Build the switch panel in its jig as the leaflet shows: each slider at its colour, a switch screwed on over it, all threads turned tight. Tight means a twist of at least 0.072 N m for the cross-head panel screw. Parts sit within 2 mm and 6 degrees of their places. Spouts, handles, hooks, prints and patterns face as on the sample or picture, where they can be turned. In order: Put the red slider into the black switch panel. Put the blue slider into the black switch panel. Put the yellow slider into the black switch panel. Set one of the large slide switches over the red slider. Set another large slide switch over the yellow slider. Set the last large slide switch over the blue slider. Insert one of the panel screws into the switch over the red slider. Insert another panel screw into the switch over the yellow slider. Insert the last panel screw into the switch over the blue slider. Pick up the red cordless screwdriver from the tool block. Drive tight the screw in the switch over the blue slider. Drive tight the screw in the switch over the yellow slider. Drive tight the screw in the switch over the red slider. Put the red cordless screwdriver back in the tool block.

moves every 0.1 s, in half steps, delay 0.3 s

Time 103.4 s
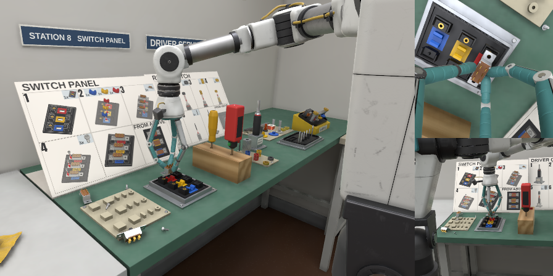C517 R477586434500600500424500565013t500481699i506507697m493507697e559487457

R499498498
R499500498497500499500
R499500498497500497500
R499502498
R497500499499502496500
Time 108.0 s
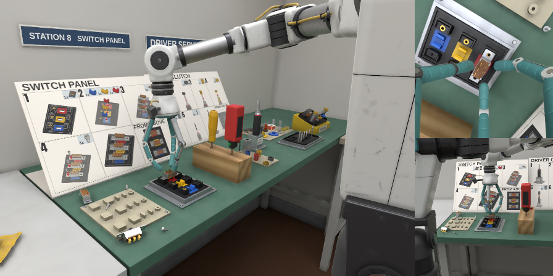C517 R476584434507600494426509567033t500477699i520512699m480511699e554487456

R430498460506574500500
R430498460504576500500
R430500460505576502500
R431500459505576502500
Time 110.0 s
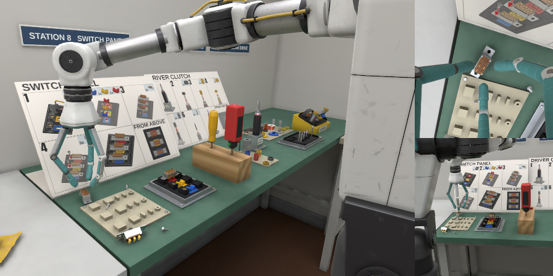C517 R428587409499600499581502558034t500477699i520512699m480511699e512491433

hold
hold
R501504497
R501510497
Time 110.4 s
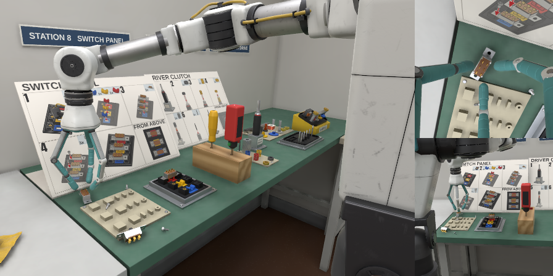C517 R428589409498600499582502558034t500477699i520512699m480511699e512492433

R501518497
R501522497
R501522497
R501520497
hold
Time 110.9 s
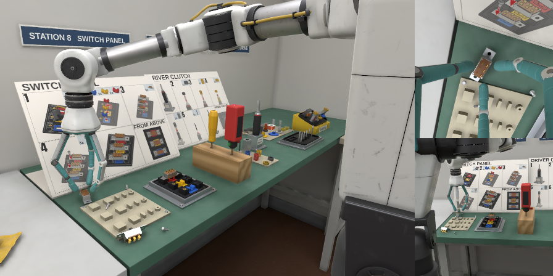C517 R428591409498600499581502558034t500477699i520512699m480511699e512493432

R501506497
hold
hold
hold
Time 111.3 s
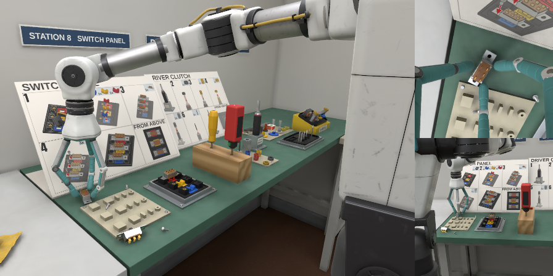C517 R428594409498600499582502558034t500477699i520512699m480511699e512495432

Rt500502500i499499500m502499500
Rt500505500i494496500m504498500
Ri492495500m504498500
Rt500505500i497498500m504498500
Rt500499500i501500500m504497500
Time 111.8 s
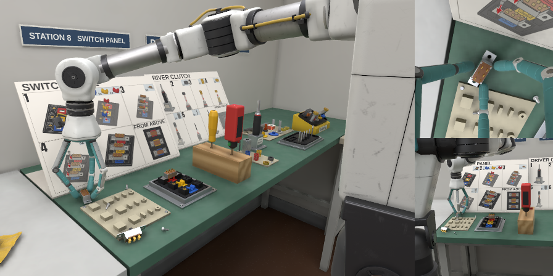C517 R428595409498600499581502558032t500478699i519512699m481511699e512495432

Rt500504499i497497499m504497499
Rt500508497i491494497m509494496
Rt500512496i486492495m512492495
Ri489492496
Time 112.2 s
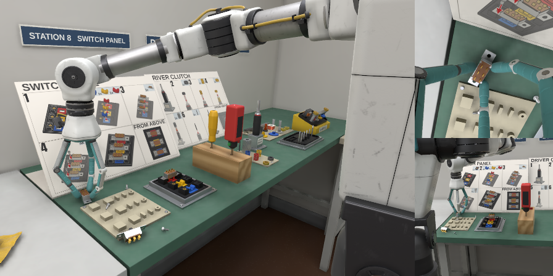C517 R428595409498600499581502558024t500480700i515509699m485509700e512495432

Rt500512497i491492497m508493497
hold
Ri494492497
hold
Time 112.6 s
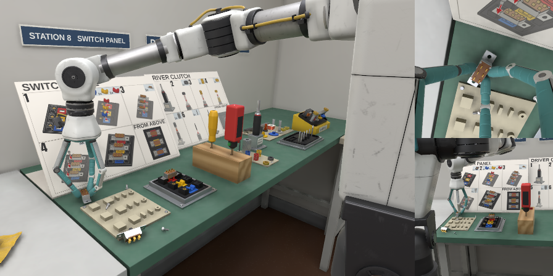C517 R428595409498600499581502558014t500482699i507508697m492508697e512495432

hold
R501486497
R501472497
R503456497500502500500i495491497m504492498
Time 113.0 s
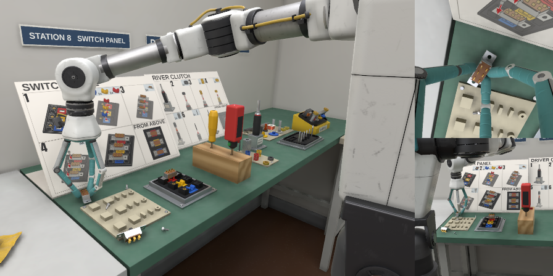C517 R428595409498600499581502558013t500482699i506508697m492508697e512495432

R508448499500506500500
R523450504499516498500
R544458509499528498500
R575470519499546498500e556468547
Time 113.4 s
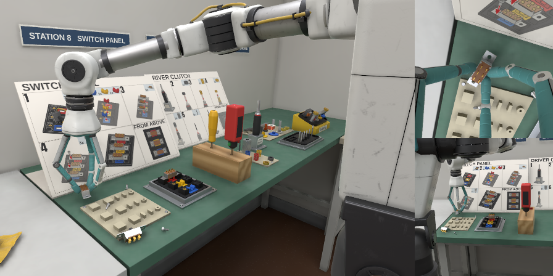C517 R428590408498600499582502558013t500482699i506508697m492508697e512493433

R599476525501562497500
R616482529499574498500
R623484531499580498500
R623484531499582498500t500512496i496490497
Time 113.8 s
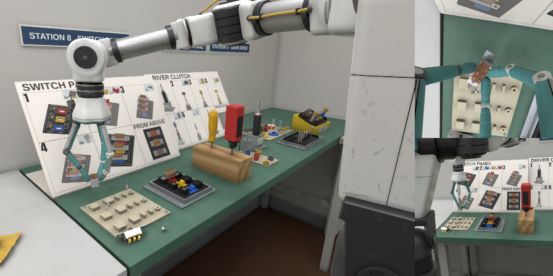C517 R436584411498600499591502541013t500482699i506508697m492508697e518488438

R623484531499582498500
R624484530499580496500
R623482531500580496500
R620484530500578496500m503492497
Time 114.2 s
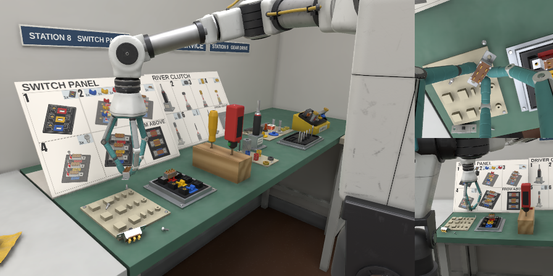C517 R457581417498600500600502496013t500482699i506508697m492508697e534483449

R610488527501572497500
R584506520499556498500e583498516
R555526511499536498500
R525536504499518498500
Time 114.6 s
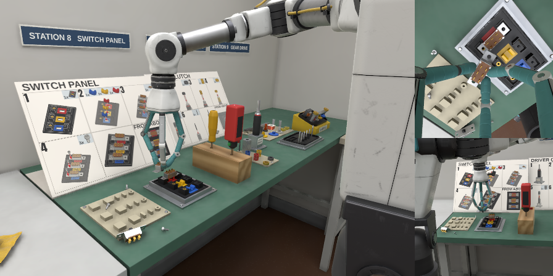C517 R477579423499600500588501452013t500482699i506508697m493507697e553480456

R508534499
R503522497502502499500i497490497m502492498
hold
hold
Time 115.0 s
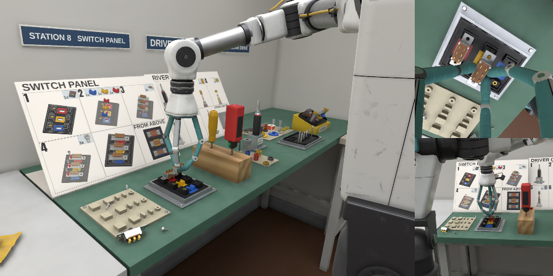C517 R486583426500600500576500435013t500482699i506508697m492507697e564481458

hold
R499498498
R499500498
R501500497503500501500
R500502496503500503500
R502502495505498502500
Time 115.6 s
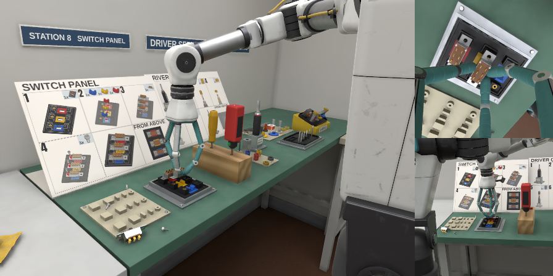C517 R487585426500600501575500434013t500481699i506507697m492507697e563482458

R502502495505498502500
R503504497505498502500
R501504497
R501504497503500503500
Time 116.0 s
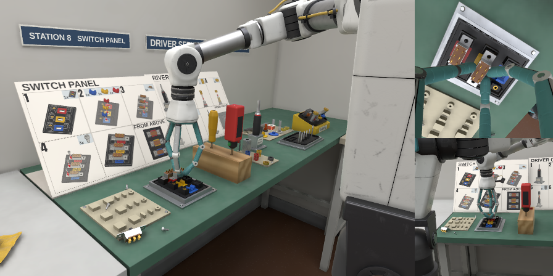C517 R486586426499600502576502435013t500481699i506507697m492507697e563482458

R502502495503500503500i498490498m501492499
R502504495505500502500
R502506495
R500508496
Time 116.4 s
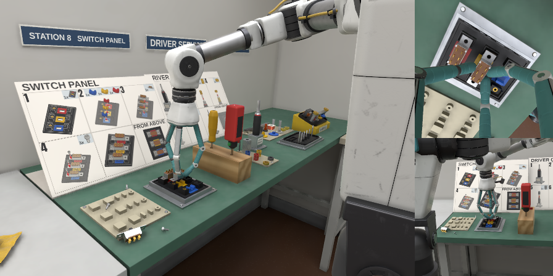C517 R487587426498600504576505435013t500481699i506507697m492507697e563482458

R499510498
R499508498
R501506497
hold
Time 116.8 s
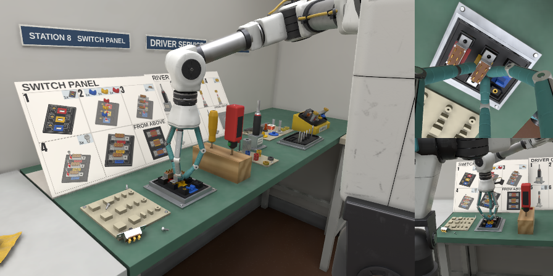C517 R487588425497600506576507435013t500481699i506507697m492507697e563483458

hold
hold
Rt500510497i498493498m501494499
Rt500503499i499497499m500498499
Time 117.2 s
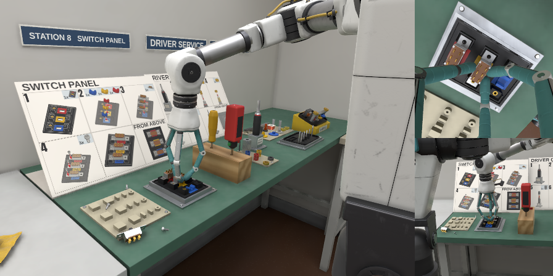C517 R487590426497600506576507435013t500481699i507507697m492507697e562483458

Rt500499500i501500500m499500500
Rt500499500i501501500m499501500
Rt500499500i502501500m498501500
Rt500498500i503501500m497501500
Rt500497500i504501500m496501500
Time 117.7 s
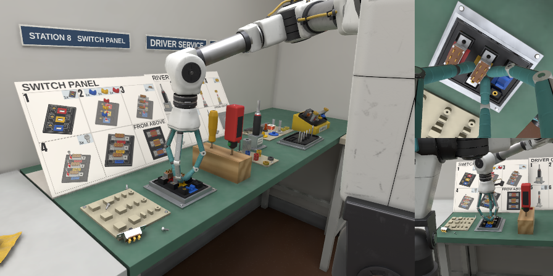C517 R487590425497600506576507435016t500479699i507508697m491508697e563483458

hold
Rt500500499i507502501m495502501
Rt500502500i507502502m495502502
Ri506502502m495502502
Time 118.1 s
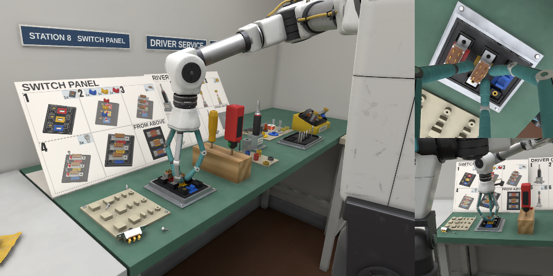C517 R487590426497600506576507435022t500476700i510509697m488509697e563483458

Ri503501501m497501501
Ri502500500
Rm499500500
Rm499500500
hold
